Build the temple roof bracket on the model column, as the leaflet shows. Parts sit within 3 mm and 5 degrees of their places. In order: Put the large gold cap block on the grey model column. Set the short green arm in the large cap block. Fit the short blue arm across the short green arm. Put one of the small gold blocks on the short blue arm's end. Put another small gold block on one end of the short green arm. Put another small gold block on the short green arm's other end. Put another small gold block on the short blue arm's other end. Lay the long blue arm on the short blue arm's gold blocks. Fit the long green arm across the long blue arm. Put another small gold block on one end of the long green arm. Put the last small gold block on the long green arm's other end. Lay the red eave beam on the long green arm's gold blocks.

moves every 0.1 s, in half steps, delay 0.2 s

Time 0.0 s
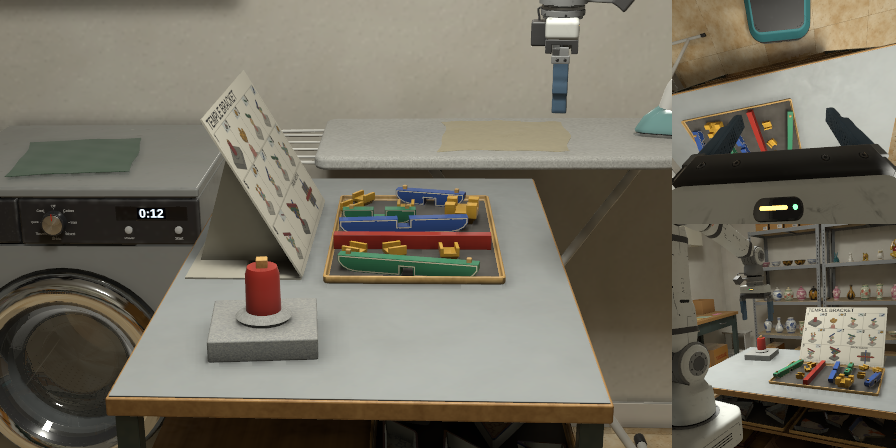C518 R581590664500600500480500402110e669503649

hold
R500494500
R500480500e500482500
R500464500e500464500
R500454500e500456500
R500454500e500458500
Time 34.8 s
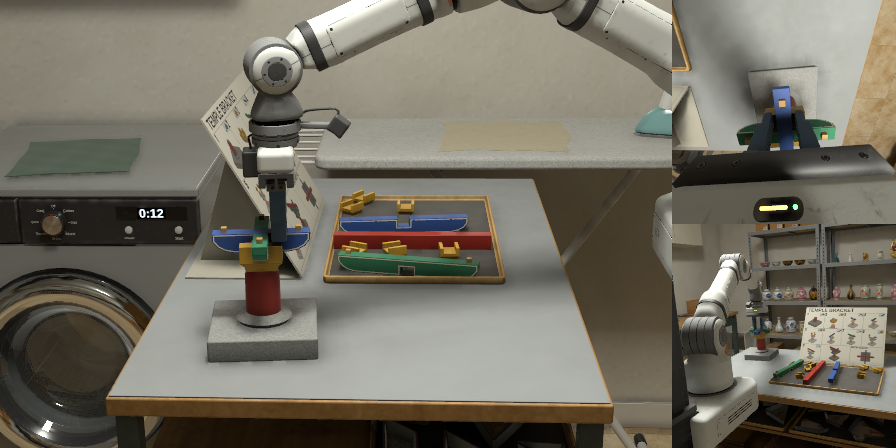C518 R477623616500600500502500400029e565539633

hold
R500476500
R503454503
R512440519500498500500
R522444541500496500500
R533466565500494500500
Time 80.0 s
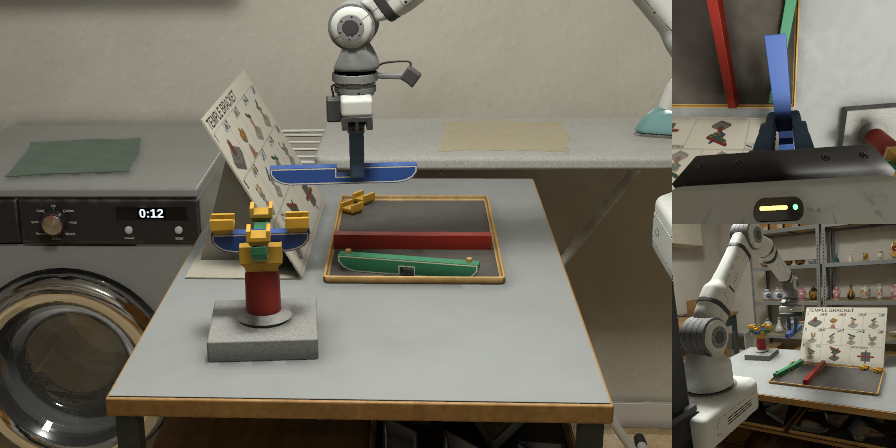C518 R504618672501600501501501400020e585514661

R454466408
R455470406
R454472405499500501500
R452474403
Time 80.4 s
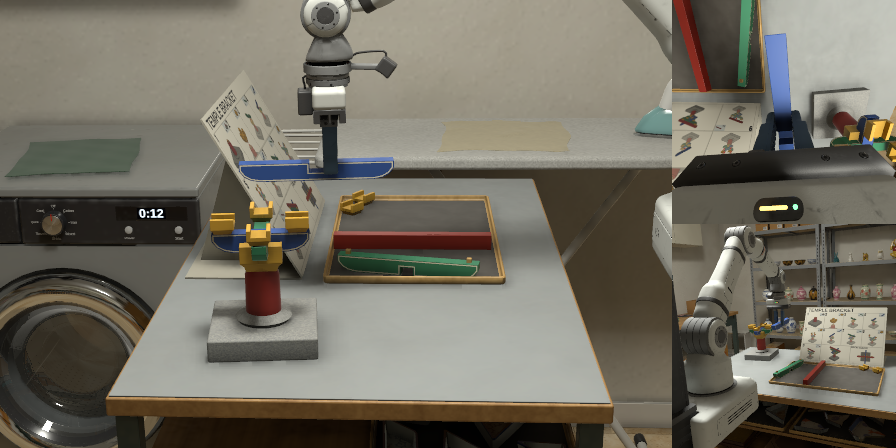C518 R494610651501600501501501400020e581517652

R454476405
R457482410
R460486416
R465496428
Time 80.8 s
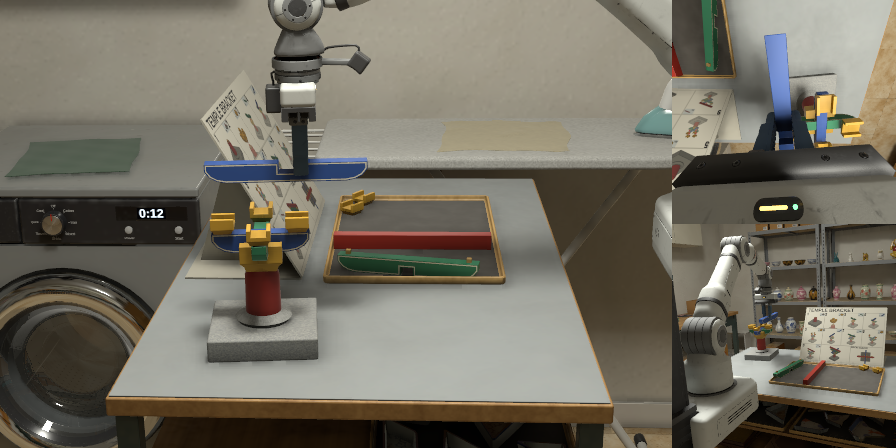C518 R484605631500600500501500400020e574524642

R473504443
R484516464
R493522483
R498516496
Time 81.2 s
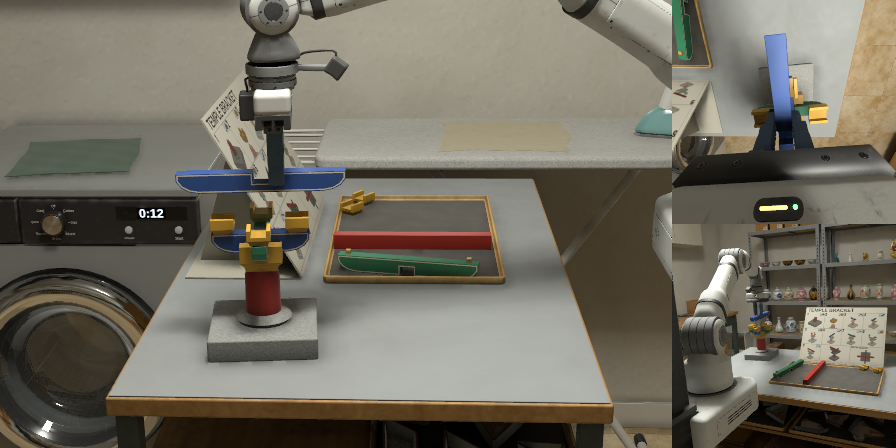C518 R476605617500600500501500400020e568534635

hold
hold
hold
hold
R501508501500498500500
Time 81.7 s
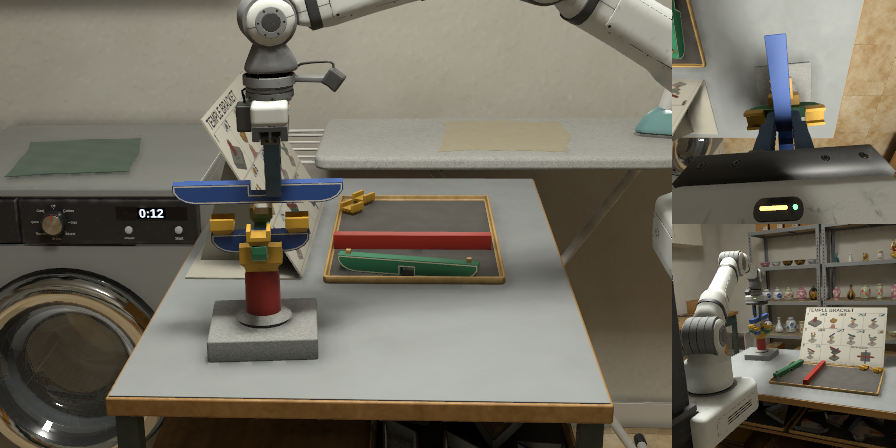C518 R476608616500600500501500400020e566536634

R501518501
R501522501
R500520500
R500518500
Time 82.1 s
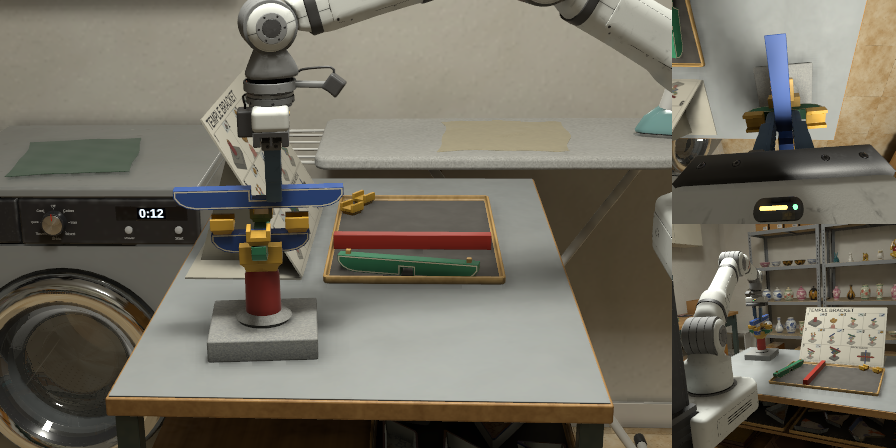C518 R476610616500600500502500400020e566536634

R501516499
R503512500
R501508501
hold
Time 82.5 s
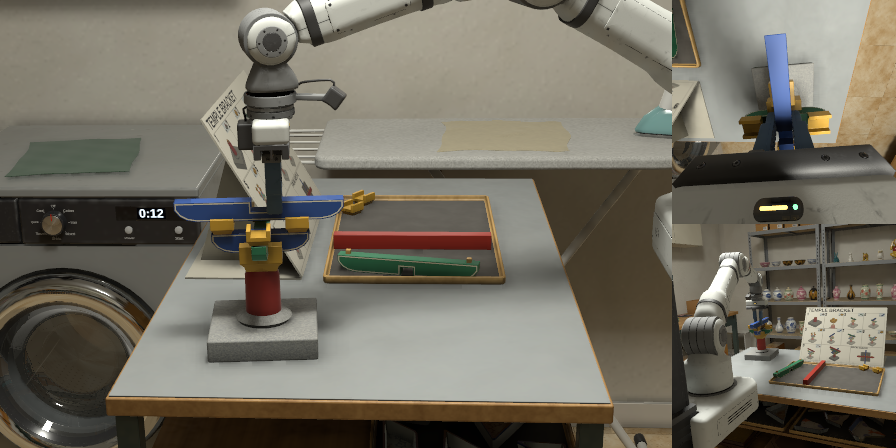C518 R476614616500600500502500400020e566537633

R500500500
hold
hold
R500500500500500500510
hold
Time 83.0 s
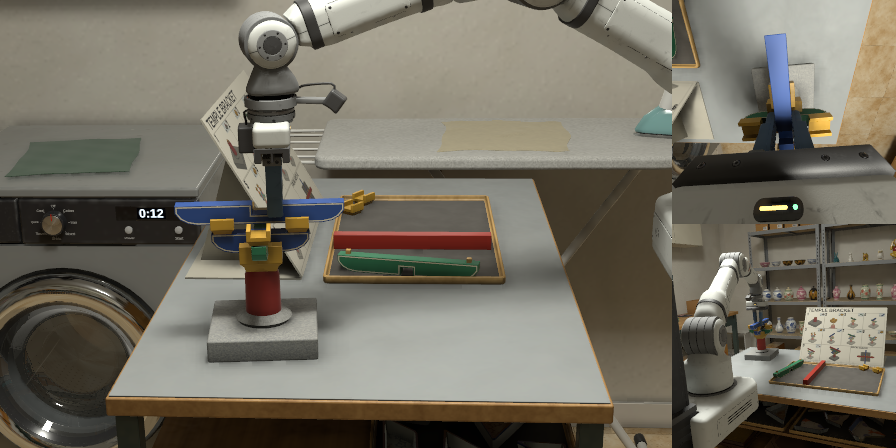C518 R476615616500600500502500400020e566538633

hold
hold
hold
hold
hold
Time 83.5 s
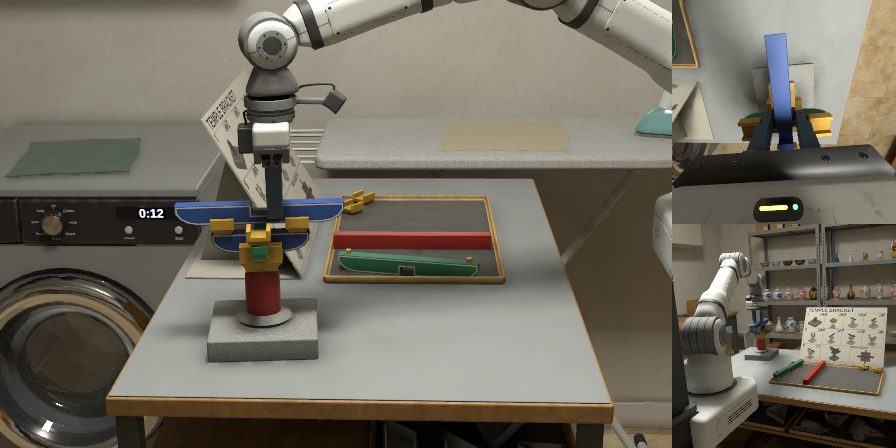C518 R476615616500600500502500400030e565538633

hold
R500474500
R501448501
R512434511500502500500
R525440526500504500500
R545474549500508500500
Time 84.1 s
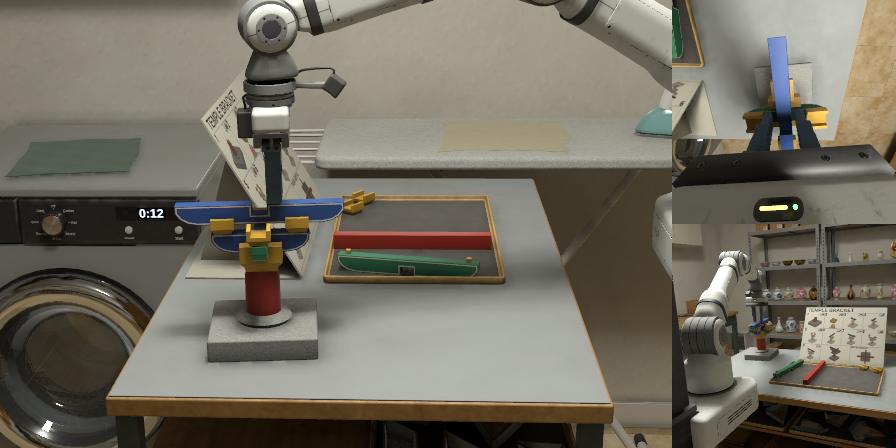C518 R476608616500600500502500400030e566536634

R562514566500510500504
R568538571500510500500
R566546570500510500500
R566548570500510500500
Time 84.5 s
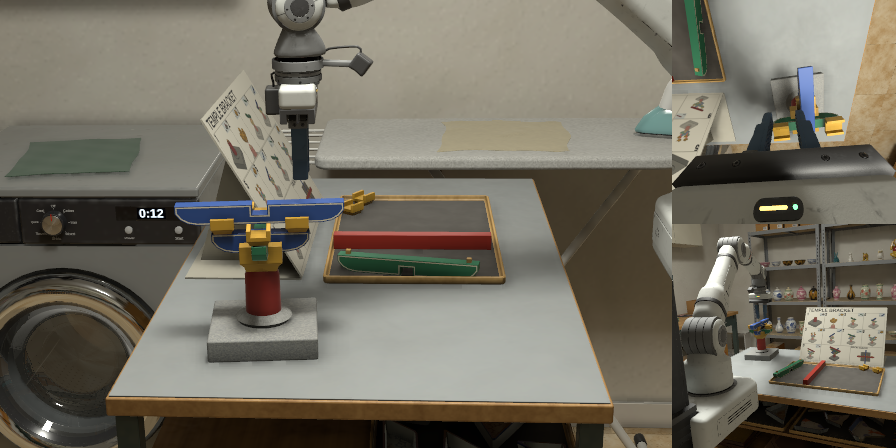C518 R487606627500600500496500400030e575524639

R566550570501510499500
R565552569501510499500
R562556566500510500500
R562556566500510500500
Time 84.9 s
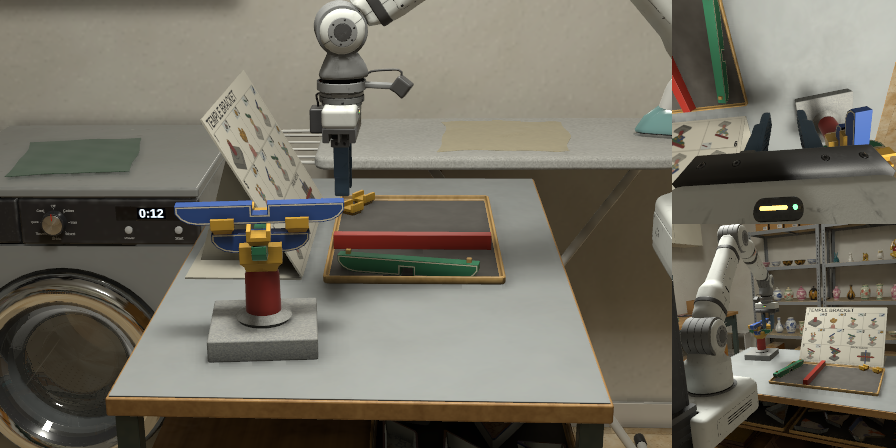C518 R501617642500600500489500401034e583515646

R562556566500510500500
R562558566500510500500
R562558563501510499500
R557554559501508499500
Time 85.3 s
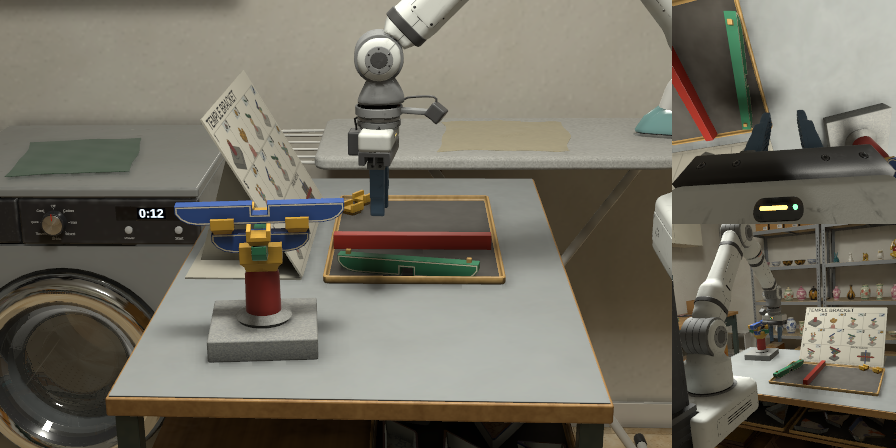C518 R515629656500600500481500402034e587512652

R551552554500508500500
R542546546500506500500
R533540535500504500500
R521534522501504499500
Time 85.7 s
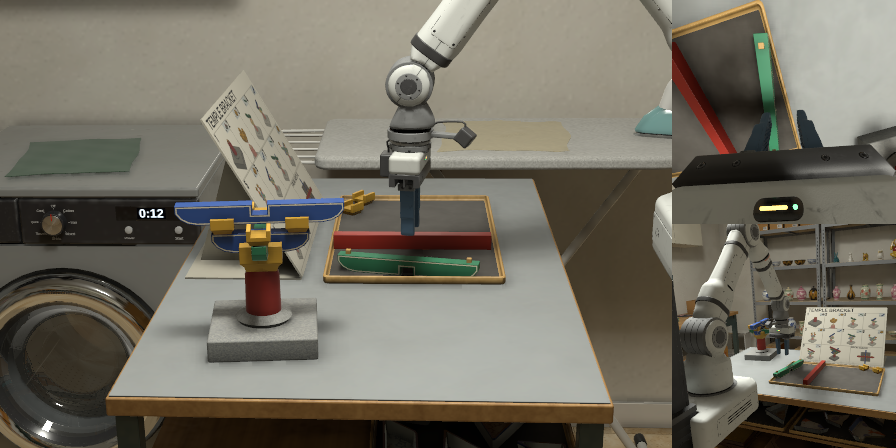C518 R527641669500600500475499403034e587512659

R512528513
R503516505
R501504501
hold
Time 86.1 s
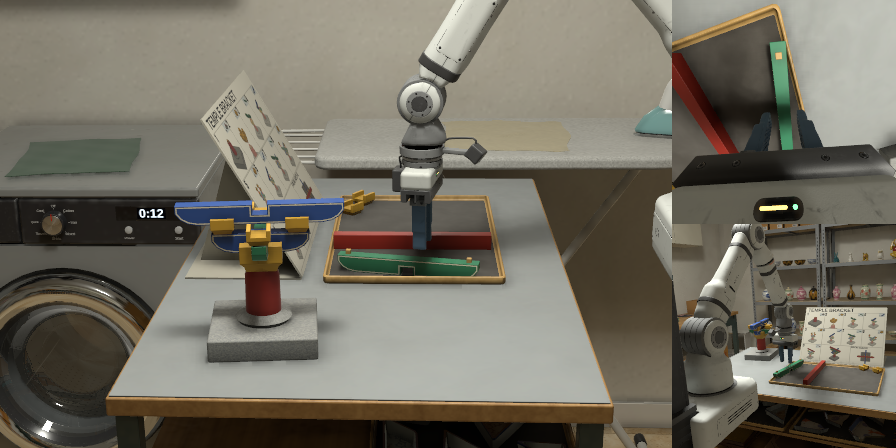C518 R531648673500600500473500404034e585514662

hold
R501514499
R503528497499500501500
R501532499
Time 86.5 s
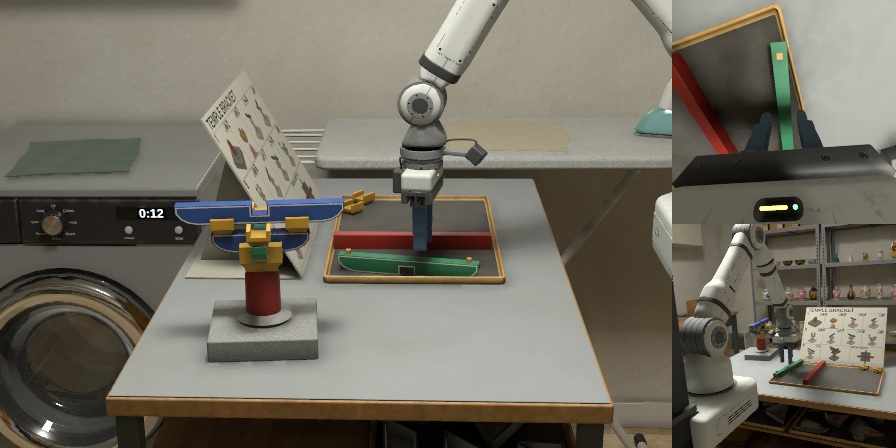C518 R531648673500600500473500404034e585514663

R501526501
R501520501
R501512499500500500481
R501506499
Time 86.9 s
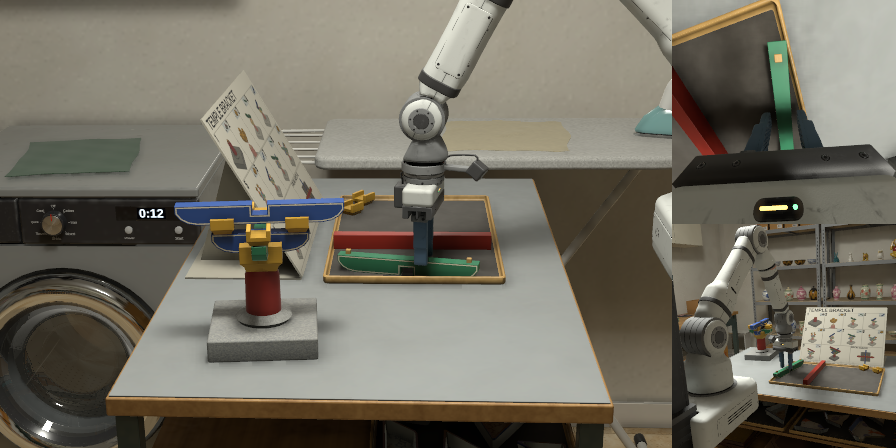C518 R531655673500600499473499404034e581517663

R500504500
hold
hold
hold
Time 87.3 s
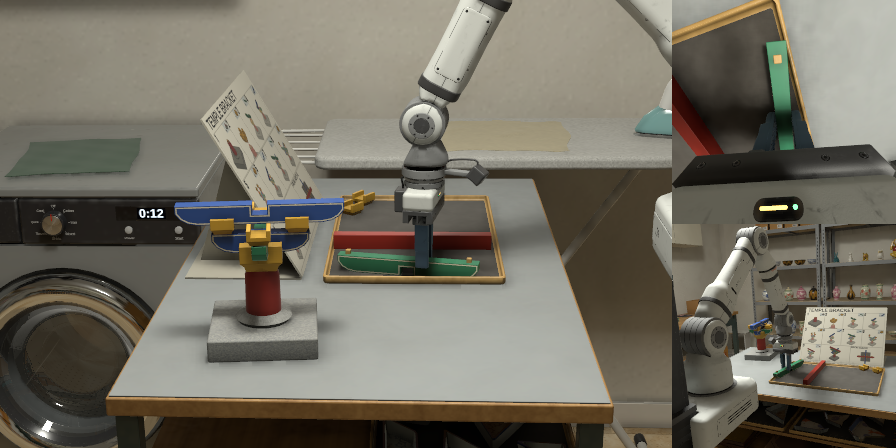C518 R531656673500600499473499404020e580519663

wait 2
R500478500
R499452499501502501500
R488428487501508501500
R476418473500516500500
R461418460499524499500
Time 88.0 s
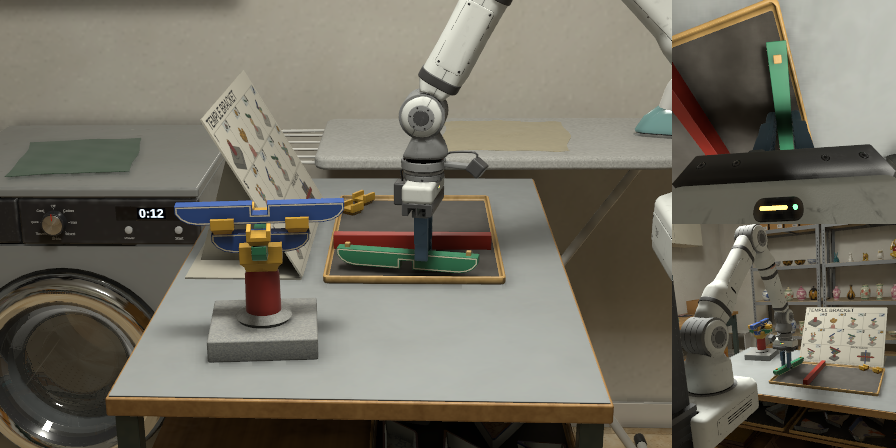C518 R531651673500600500472500404020e583516663

R453422450499528499500
R449424446500530500500
R449426443500532500500
R444430442500534500500
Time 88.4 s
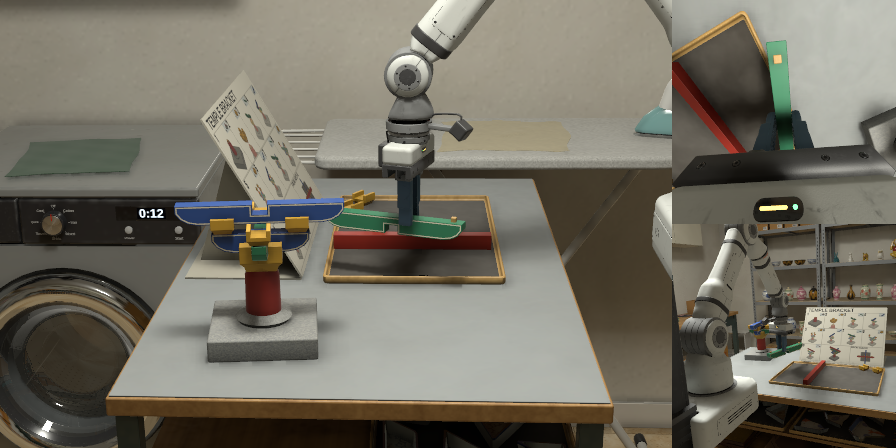C518 R524634665500600500457500410020e590510657

R443432441500534500500
R443434438500534500500
R443436438499534501500
R441440437499536501500
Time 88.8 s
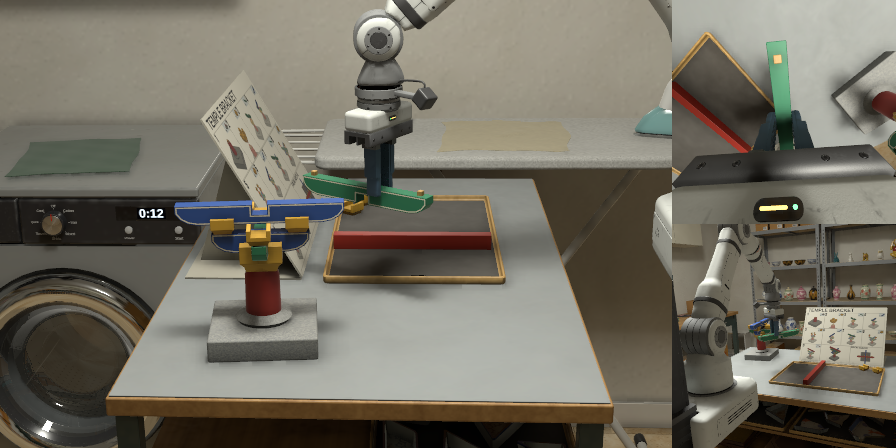C518 R512618652500600500436500423020e590509651

R441442437500536500500
R440444435500536500500
R440448435500538500500
R438454437500538500500
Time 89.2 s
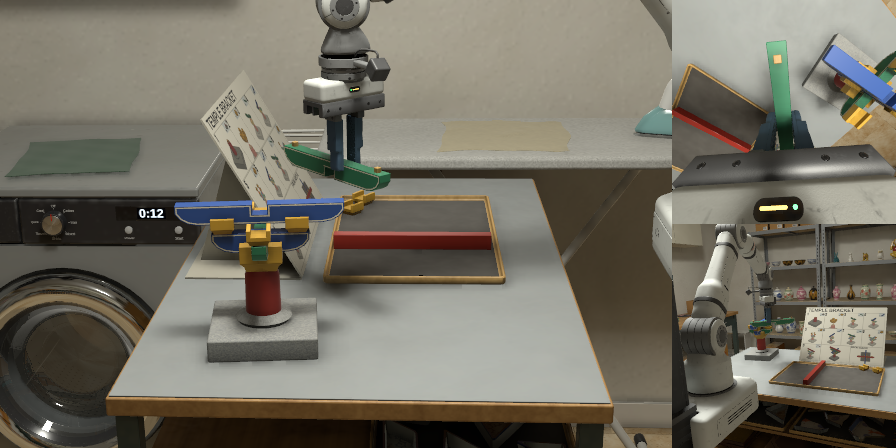C518 R499605639500600500418500443020e586513645

R438460437500536500500
R440468435499536501500
R441478437499536501500
R444494439500534500500
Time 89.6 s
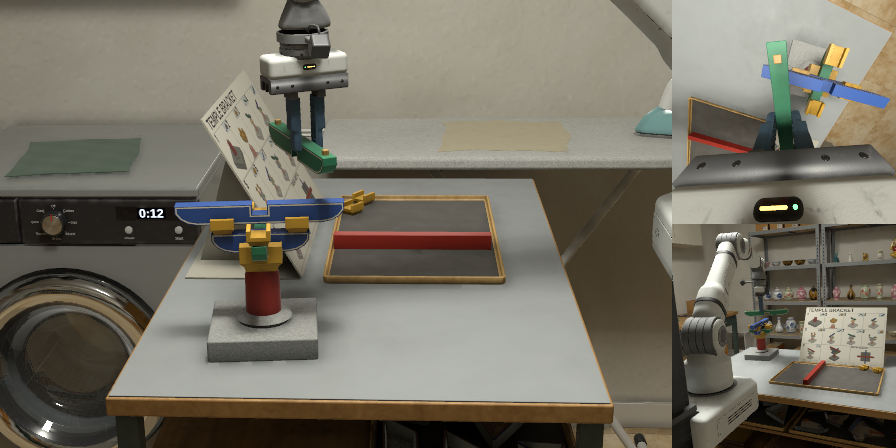C518 R486595625501600500405501468020e576522639

R450514447501530501500
R464536462500520503500
R480546480499512501500
R491542492
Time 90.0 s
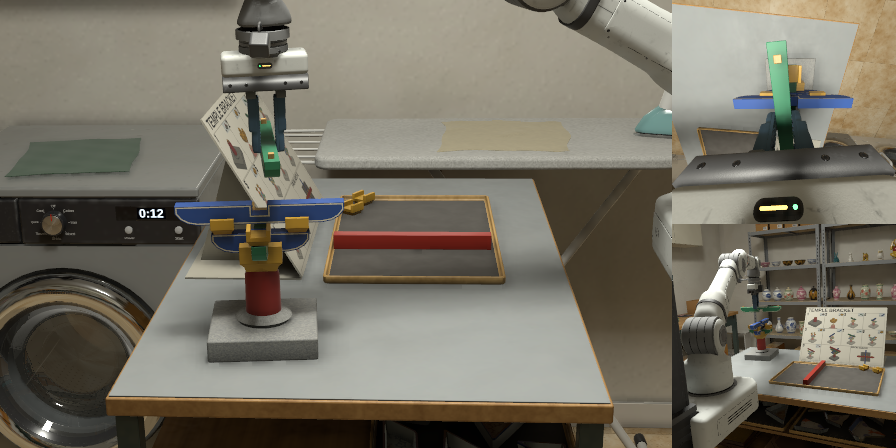C518 R474593612501600500400501493020e564540632

R497532497
R501518499
hold
hold
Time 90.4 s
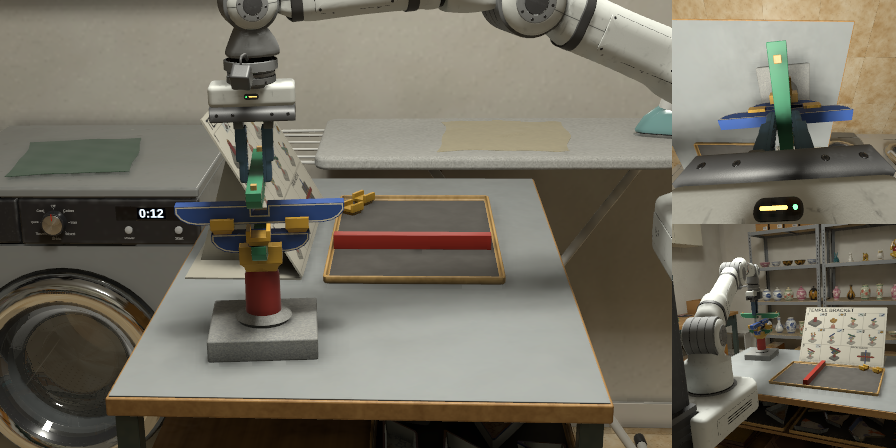C518 R471602609500600500400500498020e561546630

hold
R500510500501502501500
R500522500
R503528500
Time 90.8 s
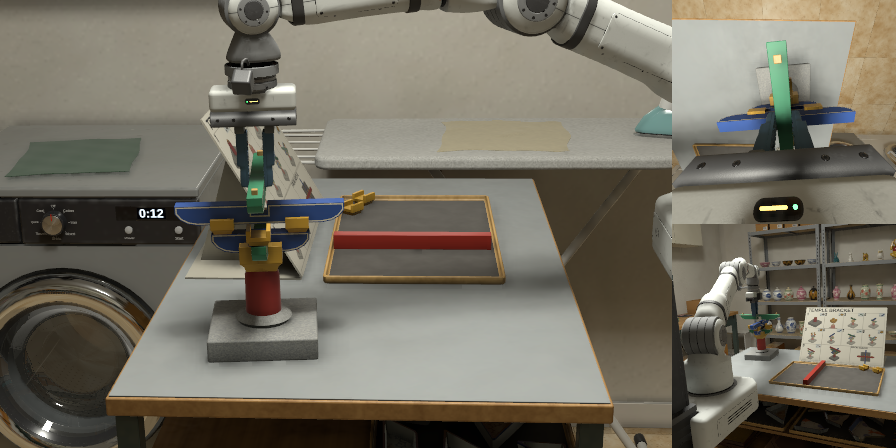C518 R471603609500600500400500498020e562546630

R501528501
R501522501
R500518500
R501514499
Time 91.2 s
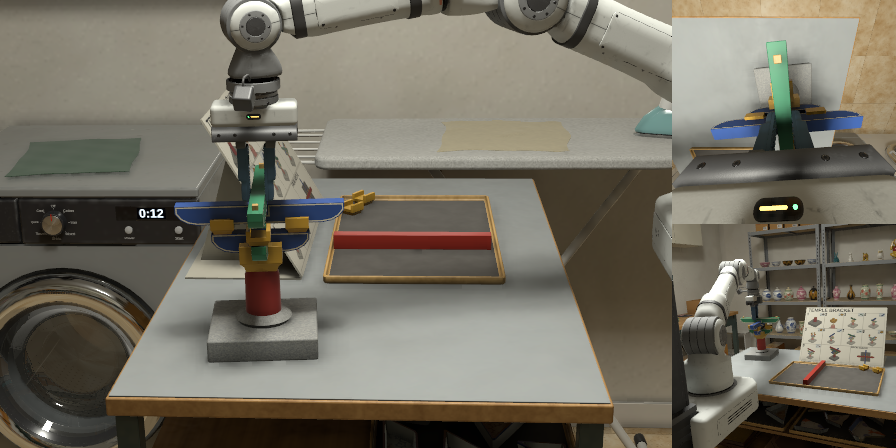C518 R471609609500600500400500499020e562545630

R500514500
R500510500
R501506501
hold
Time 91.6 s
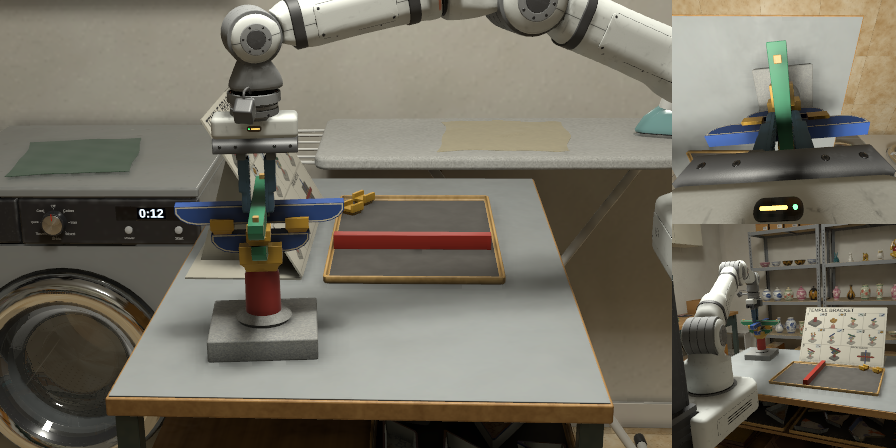C518 R471612609500600500400500499020e562546630

hold
R500500500
R500500500500500500510
hold
hold
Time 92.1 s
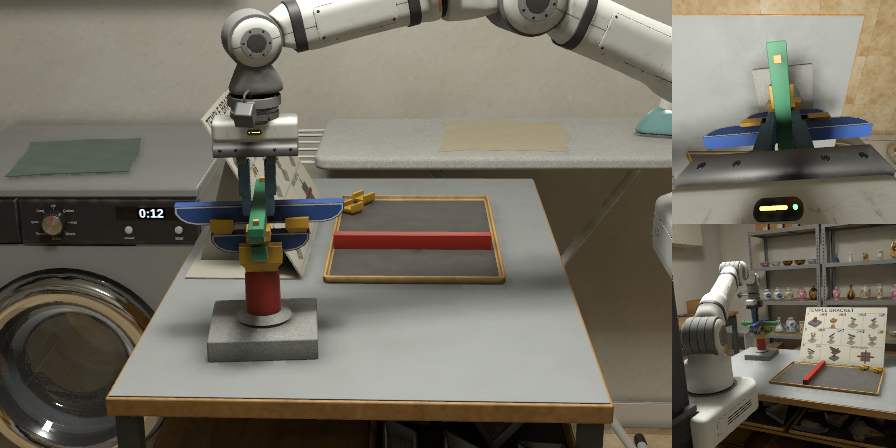C518 R471613609500600500400500499020e562546630

hold
hold
hold
R501476499
R502452504
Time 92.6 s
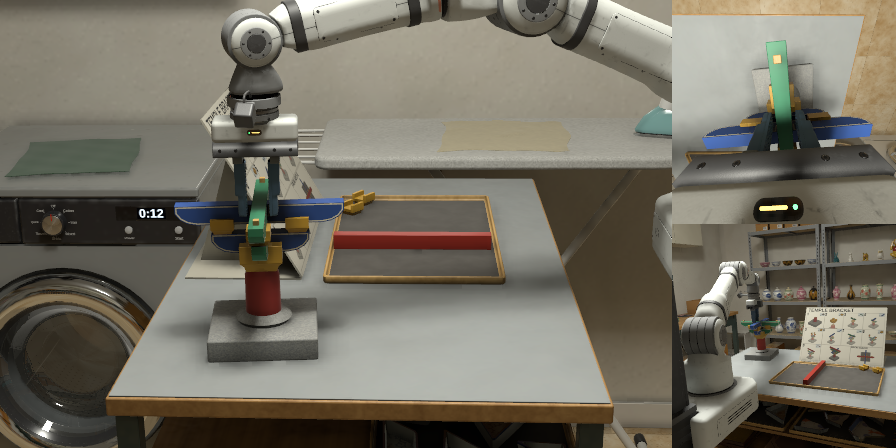C518 R471613609500600500400500499030e562546630

R506442527500504500500
R513450555497508500500
R517470580497510500500
R521492597497512500500
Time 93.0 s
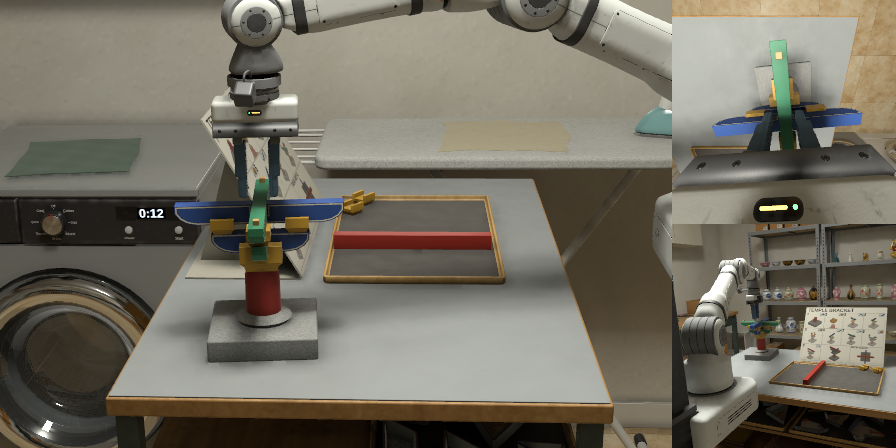C518 R471605611500600500400500500030e563543631

R521508599497514500500
R523514601497514500510
R523518601499514499500
R521522599499514499500
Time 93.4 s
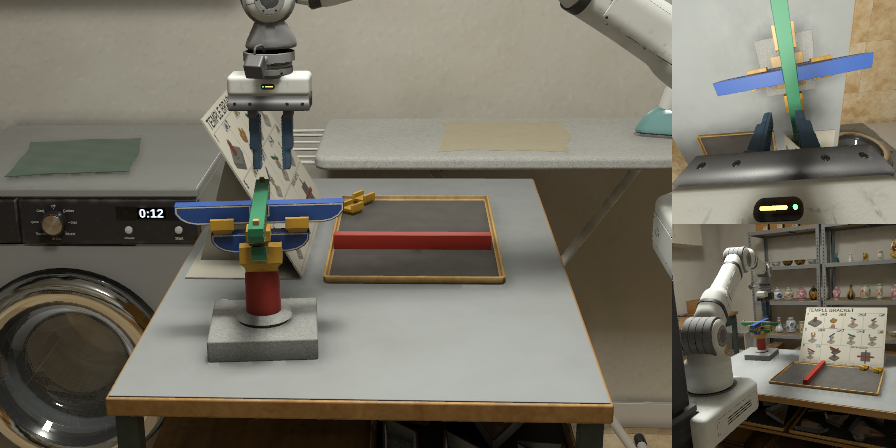C518 R476603630499600498400499509030e568532641

R521524597497514500500
R521524597499514501500
R522526598499514501500
R521528597497514500500
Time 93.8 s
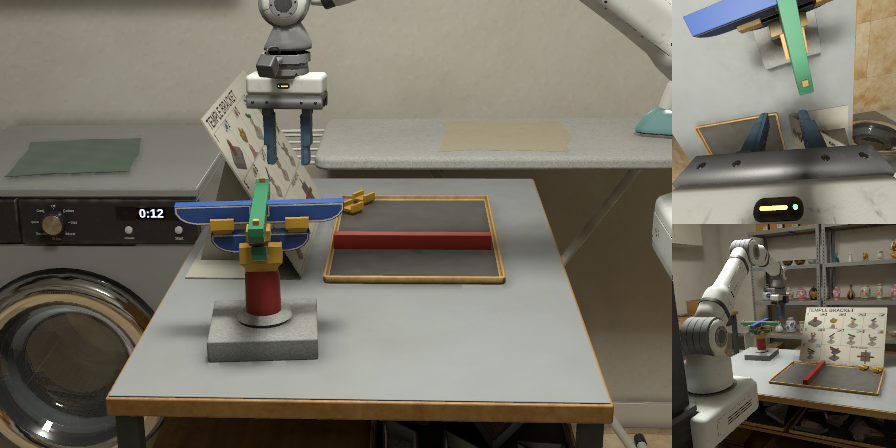C518 R481607652499600496402500519040e572527652

R521530597497514500500
R521530597499514501500
R521530597499514501500
R521530597497514500500
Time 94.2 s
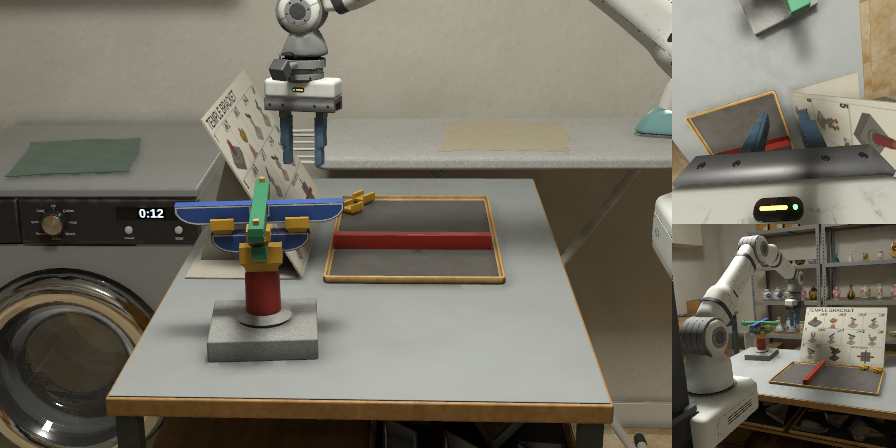C518 R485613673498600494405500530040e574525662

R521532597499514499500
R519532595499512501500
R518532594499512501500
R521534594499514501500
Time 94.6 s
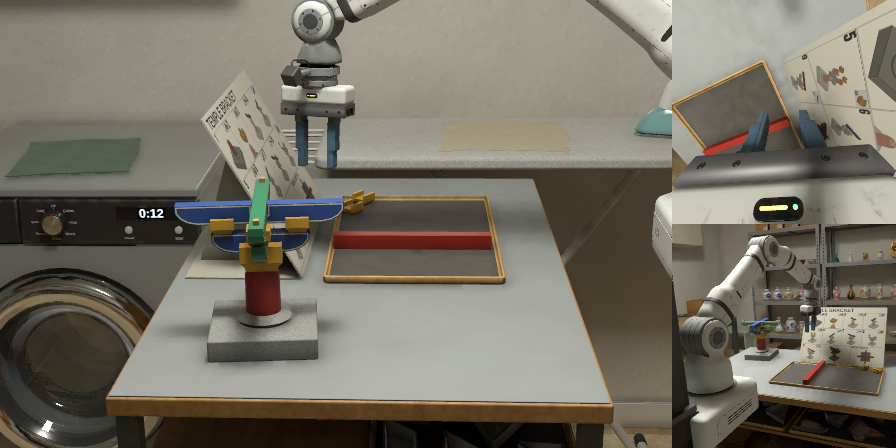C518 R490620694497600492408500540040e575527673

R519536595499514501500
R519536595499514501500
R519536595497514500500
R521536594497512500500
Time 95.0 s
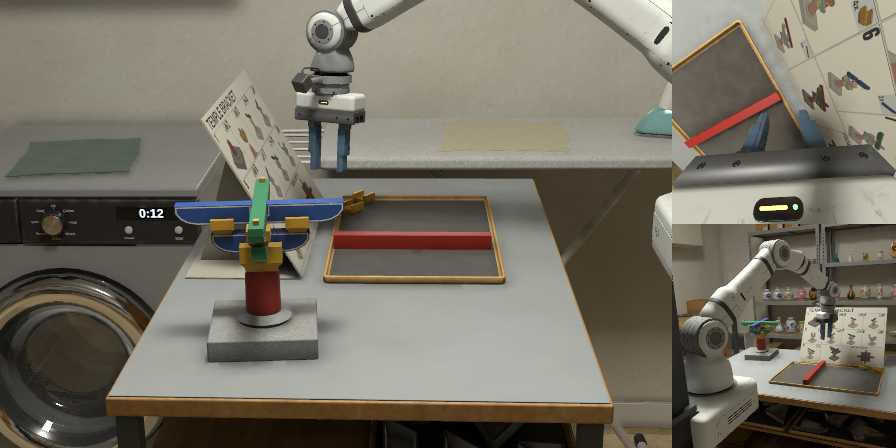C518 R495628714495599491413500549040e575531684

R521536594499512501500
R519536592500514503500
R517536585499512501500
R516534578499510501500
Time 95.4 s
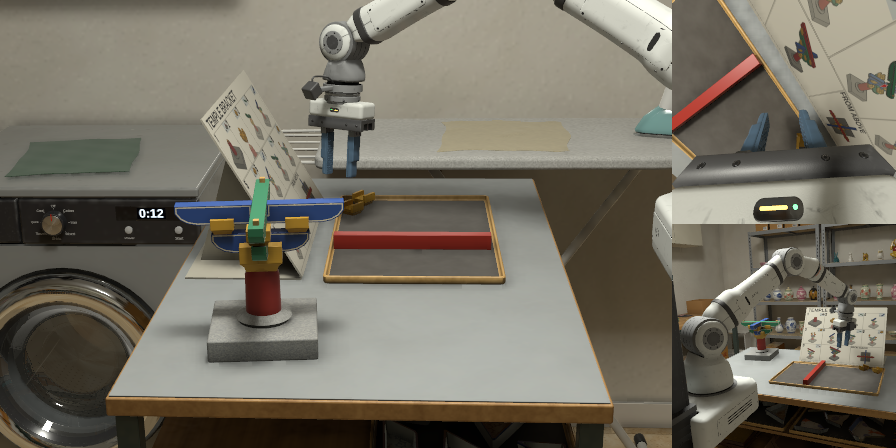C518 R499636735493599490418500557040e575540696

R514530566499510501500
R511526550500508500500
R508524534500506500500
R502524518
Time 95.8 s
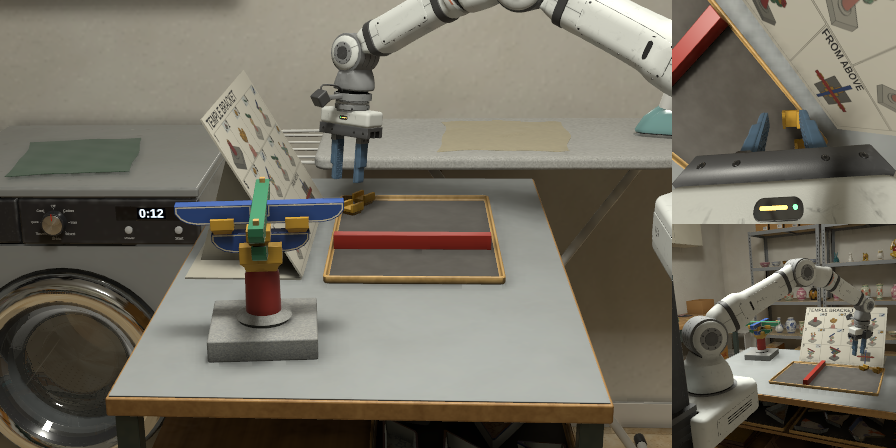C518 R503643752491599489423500564040e576549706

R502514507
R500504503
R500498500
hold
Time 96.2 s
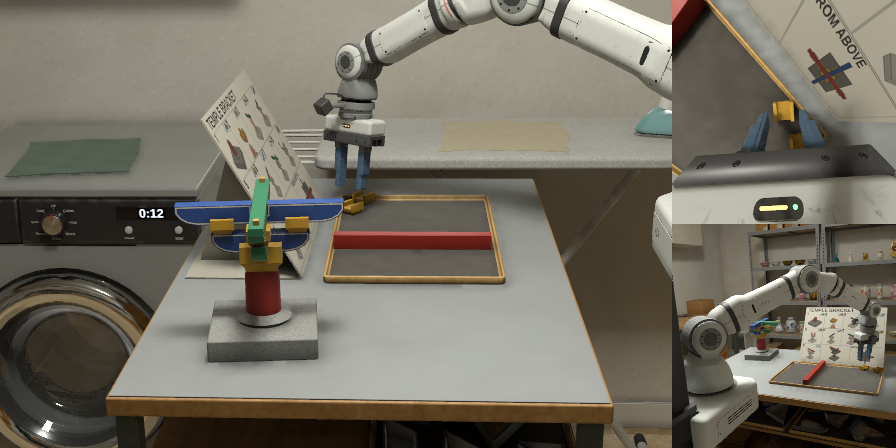C518 R504648757491599489425501566040e576554709

hold
hold
hold
R500498500
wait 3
R501516499
R504532498501502501500
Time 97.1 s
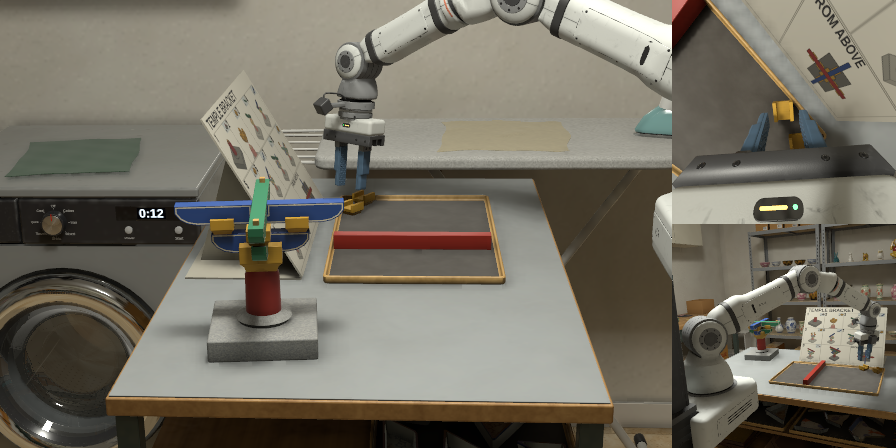C518 R504648757491599489424500566040e576554709

R504538498
R501534499
R500524500
R499514501
